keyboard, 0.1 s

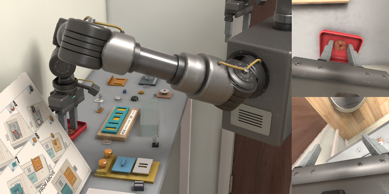R 302 511 1556, 0 100 0, -61 0 -79, 110. L -226 685 1228, 0 100 0, -44 0 -90, 37. Base. Camera 1562, 0 43 90, 100 1 0

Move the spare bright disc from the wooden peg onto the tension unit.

L> r9
